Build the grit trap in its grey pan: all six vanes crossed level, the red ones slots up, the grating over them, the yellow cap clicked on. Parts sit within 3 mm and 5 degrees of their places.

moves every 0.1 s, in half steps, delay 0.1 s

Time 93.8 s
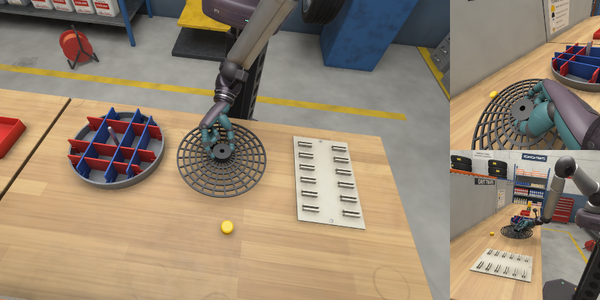C555 R504637346535562430410500456028t515518624i515577625m507545563r490543556l478542551e547531399

R429398513e443408532
R402422518e425436515
R382454521
R372478521499502498500
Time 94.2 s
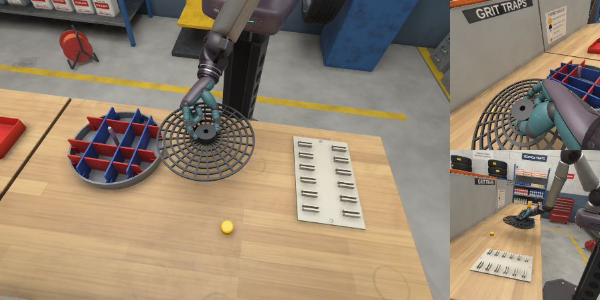C555 R491620348535562430410500456028t515518624i515577625m507545563r490543556l478542551e538513405

R369494521e401512474
R368498522e405522476
R368498522
R366498523
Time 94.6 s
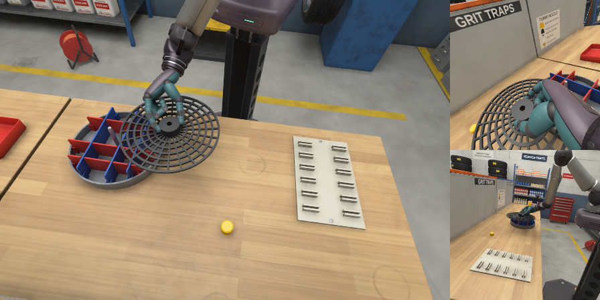C555 R467618352535561429410501456028t515518624i515577625m507545563r490543556l478542551e521514401

R366498523e404526491
R366500523e408530493
R372502521498502501500e414534497
R379506521e416536500
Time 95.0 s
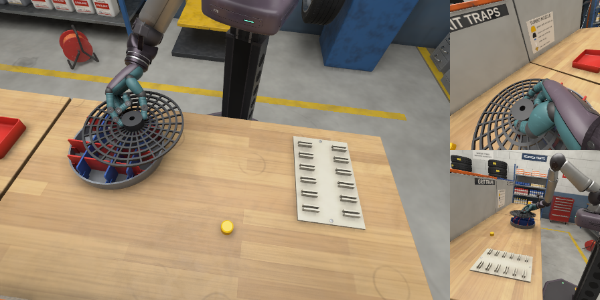C555 R443619355535561429410501456028t515518624i515577625m507545563r490543556l478542551e503518399

R407514517
R437520514
R468518507
R488508504
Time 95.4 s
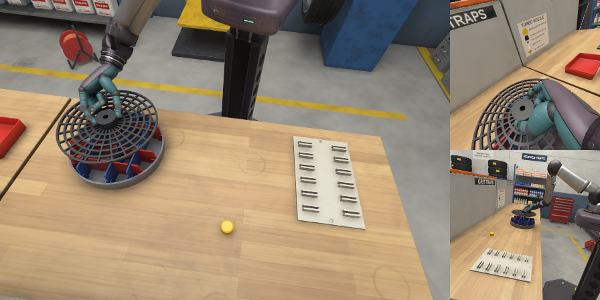C555 R427621358534561429410500457028t515518624i515577625m507545563r490543556l478542551e490524399

hold
hold
hold
hold
R501504502501494502500
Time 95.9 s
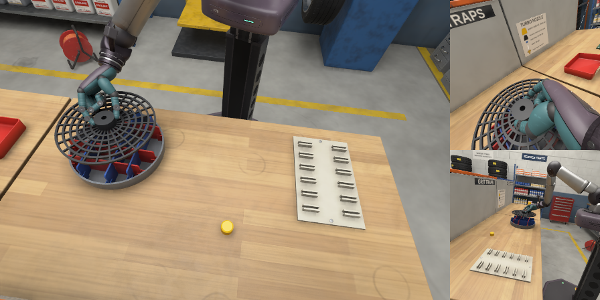C555 R427622358534561428410500457028t515518624i515577625m507545563r490543556l478542551e488526399

R501512502500490503500
R501522502
R501528502498494501500
R501538502
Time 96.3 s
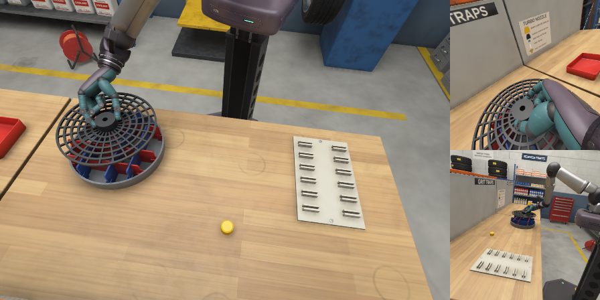C555 R427624358536561430412499453028t515518624i515577625m507545563r490543556l478542551e487528399

R500544503e489540489
R500546503e490544487
R500540503
R501526502
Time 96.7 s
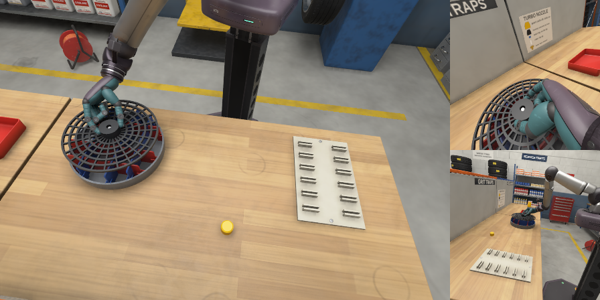C555 R427632358537561430412499452028t515518624i515577625m507545563r490543556l478542551e484535397

hold
Rt503543484i507455482
hold
hold
hold
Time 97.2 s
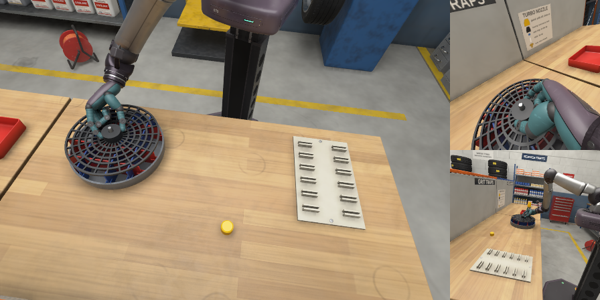C555 R427635358537561430412499452028t515518624i515577625m507545563r490543556l478542551e483538396

Rt502534490i505465489
R500496503t500512498i501487498
R500494503t500499500i499501500
Rt500497500i499503500
Rt500496500i500505500
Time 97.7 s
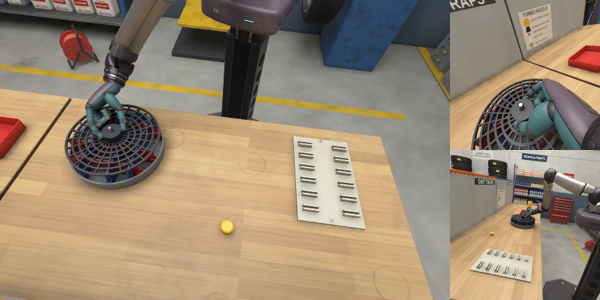C555 R427635358537561430412499452031t515516624i515577625m507545563r490543556l478542551e484537397

R501492502t501488499i501512500m500499505r500498504l501498502
R503474500t500491500i500509500m500498507r500499503l501498505
R510454497t500496500i500503500m500498507r500498506l501498505
R534440479i500498500m500500506r500500504l500499502
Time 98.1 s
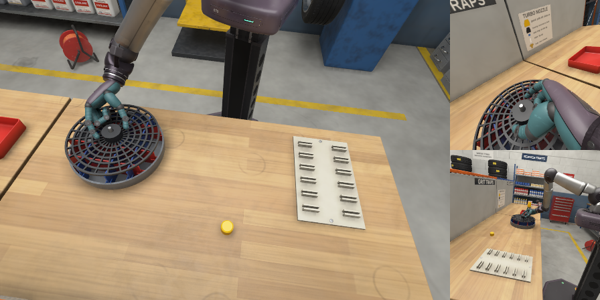C555 R427634358537561430412499452045t515506624i515588625m507544567r490542559l479540553e484536397

R562440459m500500504r500500504l500500502e570440501
R588454441502500499500t500501500m500500503r500500502l500500502e589448497
R601470434503500500500t500506500i500495500r500499503l500500503e593458496
R605484430t500504500i500496500e589470497
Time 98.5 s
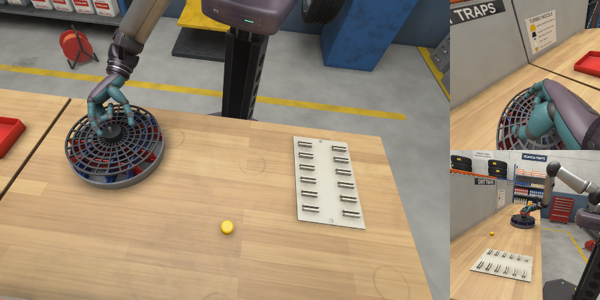C555 R436624351537562430412499452043t515507624i515587625m507543573r490541564l478539557e494526397

R607494429t501518499i501482499m500500498r500499500l501500500e587480498
R607498429t500504500i500495500m500501500r500500501l501500501e586486499
R608500431502500499500t500502500i500498500m500500501e582490502
R607498429t500498500l500500501e581492503
